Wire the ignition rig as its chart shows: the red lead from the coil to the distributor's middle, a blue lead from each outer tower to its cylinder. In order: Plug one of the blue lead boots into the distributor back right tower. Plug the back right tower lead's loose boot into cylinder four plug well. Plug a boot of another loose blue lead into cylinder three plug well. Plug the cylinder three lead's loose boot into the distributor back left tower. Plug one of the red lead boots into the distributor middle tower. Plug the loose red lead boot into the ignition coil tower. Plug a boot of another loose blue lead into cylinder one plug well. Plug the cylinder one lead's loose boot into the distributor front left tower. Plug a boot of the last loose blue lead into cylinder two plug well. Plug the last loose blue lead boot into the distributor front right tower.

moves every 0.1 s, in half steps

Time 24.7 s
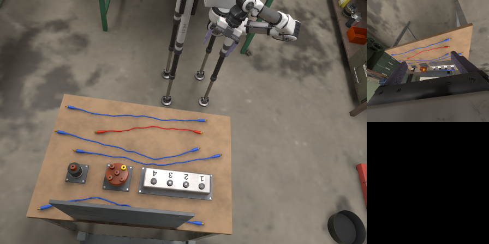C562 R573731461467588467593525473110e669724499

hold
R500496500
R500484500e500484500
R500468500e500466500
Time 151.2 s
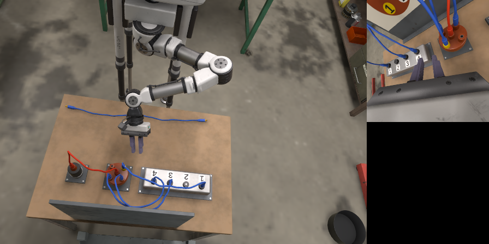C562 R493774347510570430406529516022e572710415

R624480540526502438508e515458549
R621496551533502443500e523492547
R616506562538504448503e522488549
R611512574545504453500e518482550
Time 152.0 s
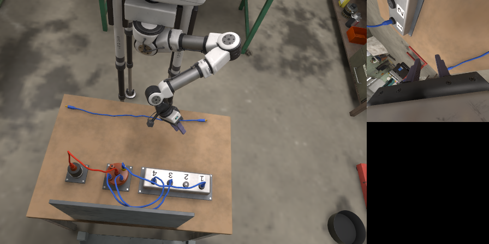C562 R543777378558577475447560560037e580700439

R584530596559508486500e514496563
R577536597558508494500e521518568
R573542597557508501503
R569550590555510509500
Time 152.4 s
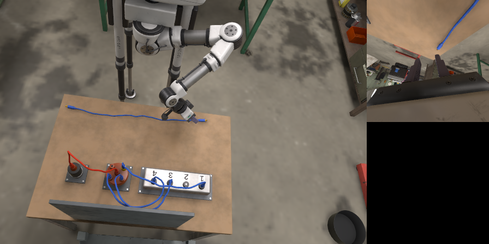C562 R558784396561580501453535581037e583701454

R562554580551510514500
R550556559539508513500
R537554539529506512500
R523542522518504508500
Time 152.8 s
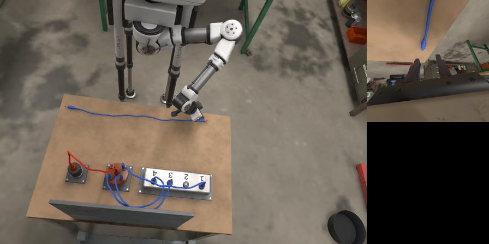C562 R569796410554581522457504590040e584704462

R512526509
R504512503501500502500
hold
R499500498500500500500
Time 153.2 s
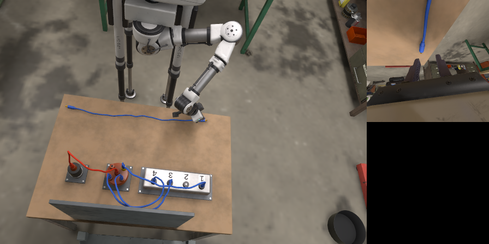C562 R571800411552582524457500590040e585706462

hold
R502500499
R510506497
R518512495500498500500
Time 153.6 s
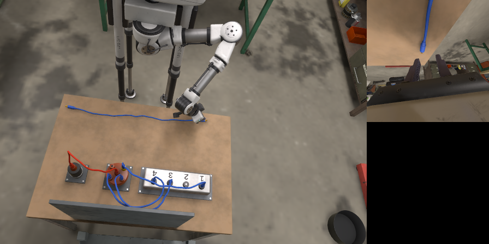C562 R572800411552582524457500590040e585706462

R519528497500496500500
R516544496500494500500
R510546497e506528481
R504538498
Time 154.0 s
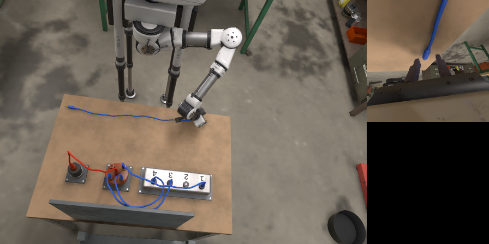C562 R575808410551582526454500589040e586712460

R500524500
R500516500
hold
hold
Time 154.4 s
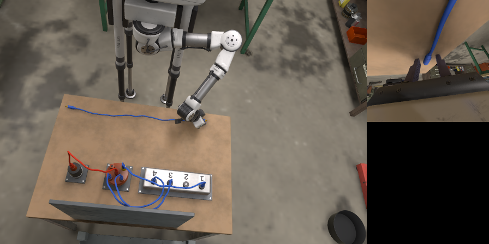C562 R575812410551582526454500589040e587714459

R500500500500500500460
hold
hold
hold
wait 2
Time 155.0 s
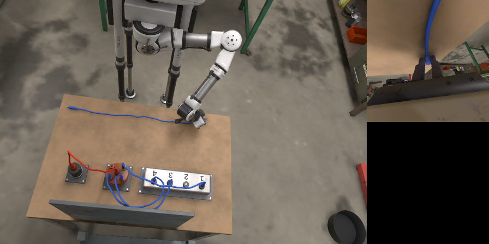C562 R575812410551582526454500589014e587714459

hold
hold
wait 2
R499488498499498498500
R498472492496496497500
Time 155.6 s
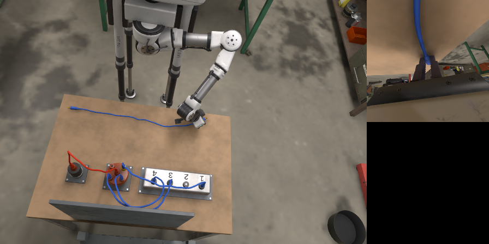C562 R575811410552582526454501589014e587714459

R496446484484492491500
R492424473470486482500
R486412453458480477500
R480410434446476477500
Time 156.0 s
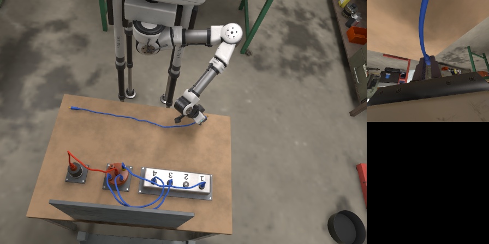C562 R573796403558580515447524581014e585707461

R474422414439474481500e494484476
R472440402436476487500
R469460392435478494500
R467474388434480500500
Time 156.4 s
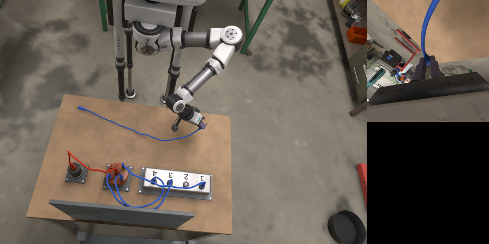C562 R567782383565575491438560550014e585708454

R469480389433482507500e504544457
R469482392434484513500e503546464
R468486390436486521500e504558470
R468490390439486526500e503564471
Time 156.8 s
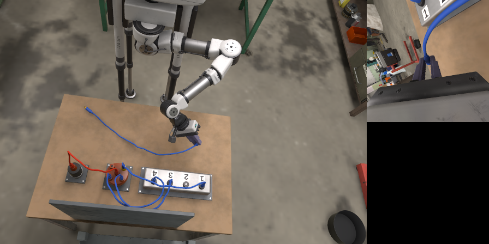C562 R560778359561570464427568509014e586719445

R469492392440488532500e503568480
R468496395443490538500e499576482
R469498396446490543500e497582486
R470504398450492546500e493588488
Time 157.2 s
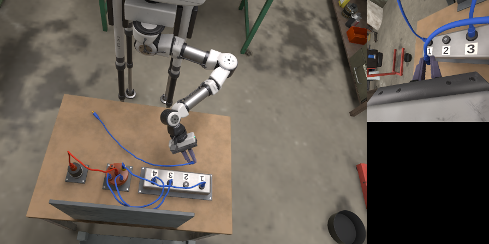C562 R553777337547565441412542477014e585734440

R475510409459494545500
R484520424467496543500
R492532452477498533500
R499540478486498521500
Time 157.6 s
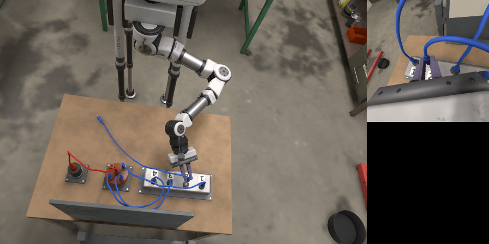C562 R549779321532561428406509466014e583751438

R502536492492500511500
R501524497497500506500
R502514499e500502504
hold
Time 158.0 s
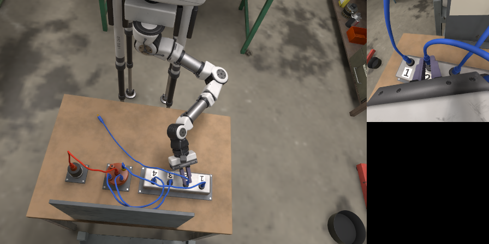C562 R549786319528560425406500466014e582757440

R501500502
hold
hold
hold
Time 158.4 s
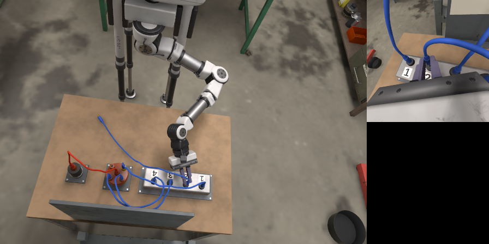C562 R549786320528560425406500466014e582756441

hold
R500506500
R499512503
R499514503
R501514502
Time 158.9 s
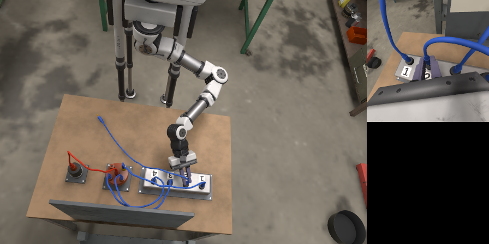C562 R549788320528560425406500466014e582758441

R500516500
R500514500
R500510500
R500508500
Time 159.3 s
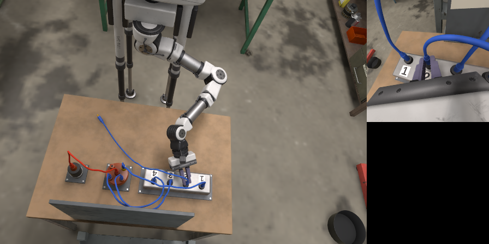C562 R549790320528560425406500466014e581759442

hold
hold
R500514500
R500524500503500501500
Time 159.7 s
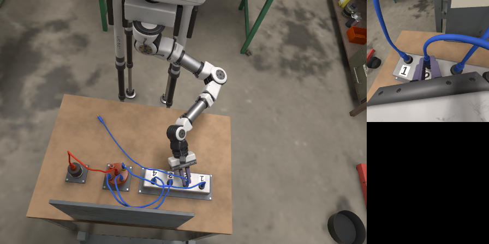C562 R549791320528559425406500466014e581760442

R500528500
R500530500505500502500
R500528500506500503500
R500530500508500502500
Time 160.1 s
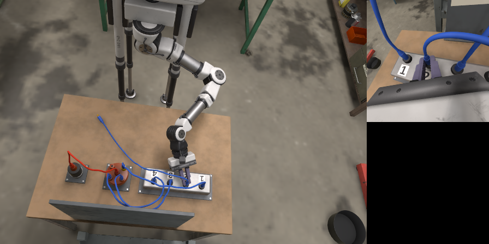C562 R549792320528559424406500466014e581762442

R500532500
R500534500
hold
hold
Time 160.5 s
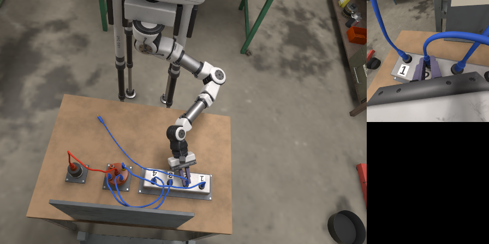C562 R549792320528558424406500466014e581762443

R500522500e502490492
R500512500507500501500e503486494
R499504498
R499498498503500501500
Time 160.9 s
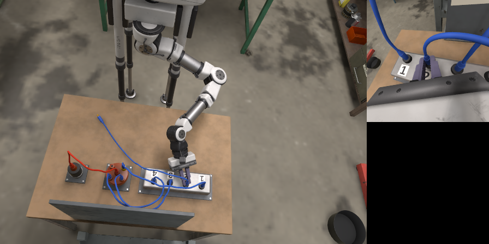C562 R549792320528560425406500466014e581760442

R500496500
hold
hold
R500496500500500500510
R500496500500500500508
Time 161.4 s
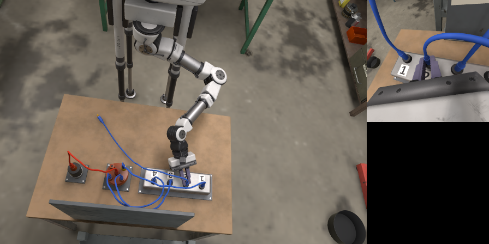C562 R549792320527560425406500466014e581760442

hold
R498500501
hold
hold
hold
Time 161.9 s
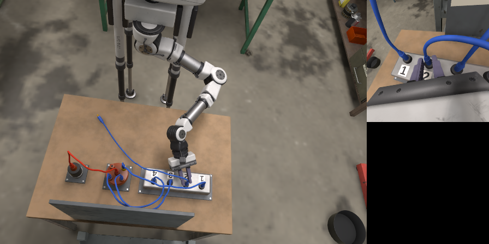C562 R549792320527560425406500466022e581760442

hold
hold
R496492509
R490484524499500503500
R479472545498504513500
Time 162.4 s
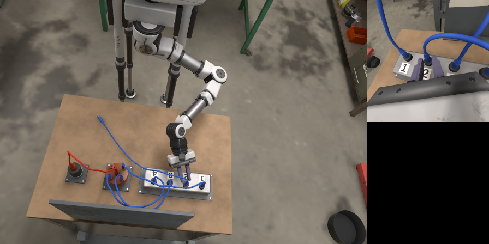C562 R548789324526560425406498466022e582760443

R466464564495510525500e512500569
R451462581496514543500e512504594
R438466595499518557500e504512612
R427472601508520564500e498510610
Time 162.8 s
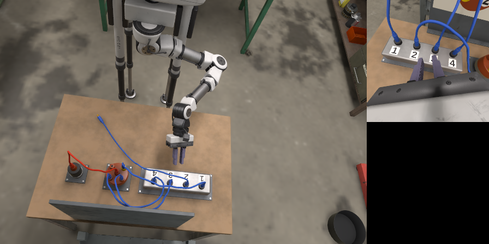C562 R537781342496563422409466477022e583761462

R419478603515522565503e493504597
R415484603524520562500
R411488600532520560500
R405492597541520555500
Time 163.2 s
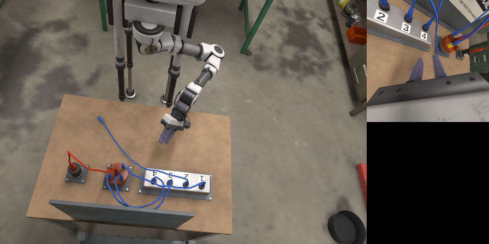C562 R518778364457566438429433478025e582762479

R398494594549520548500e504494498
R396500588555518538500e512484471
R393504583557518530500e514484449
R390508578560518522500e514480422
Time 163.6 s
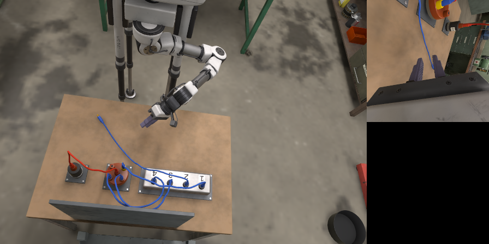C562 R496778383433569473444429458025e583760475

R388512570562516514500e513474393
R388516558561516503500e505470363
R390520548559514495500e488468340
R389526535557512487500e471468325
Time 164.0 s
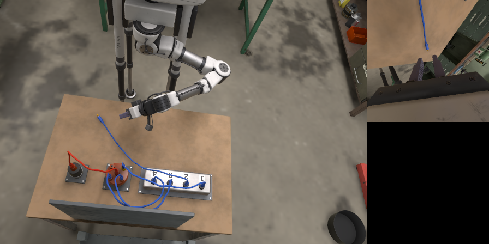C562 R472782395432572513438453437025e584754447

R390532523551512481500e444474317
R397544515547512477500e422482326
R409554513540510474500
R431558512530508475500
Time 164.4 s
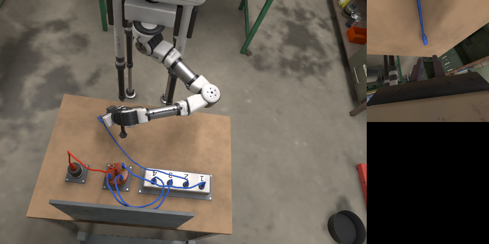C562 R450792399448574543427488433025e569749410

R455556513520506478500
R476544511511504487500
R489528506505502493500
R496512502
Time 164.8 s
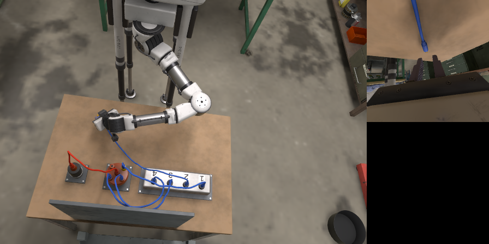C562 R446800401456574550425500434025e558751399

hold
hold
R500500500
R499502503
R498514508500502500500
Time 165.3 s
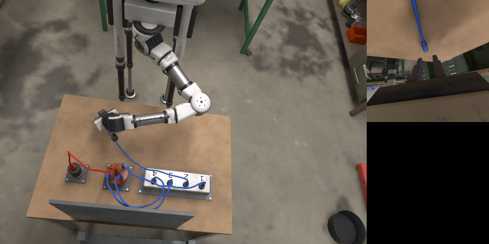C562 R445800401456575550425500434025e558751399

R494526515501506502500
R495538512501508502500
R498544505500506500500e489518497
R501536502e495510498
